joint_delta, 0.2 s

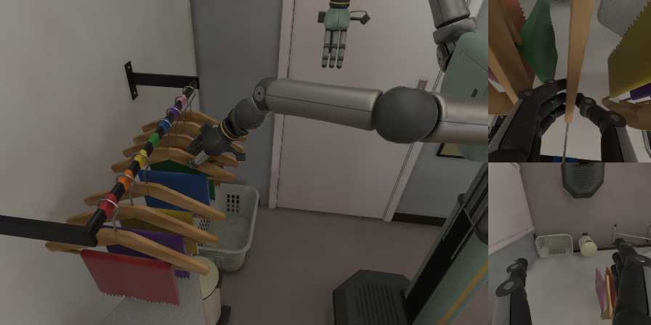R joints 156 28 -133 104 -74 53 62, 475 -206 1390, 0 0 -100, 0 100 0, 126, tips 0 -75 145, 23 74 147, 0 74 147, -23 74 147. L joints 104 25 -114 65 -43 -10 42, 850 190 1203, 70 -4 -71, 2 100 -4, 6, tips 0 14 145, 23 -9 147, 0 -10 146, -23 -10 147. Torso joints 894. Base. Camera 591 865 1729, 13 -79 -60, -99 -16 0

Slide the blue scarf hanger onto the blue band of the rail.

L498500500500504497499501t500501500i500499500m500499500r500499500 B500500500
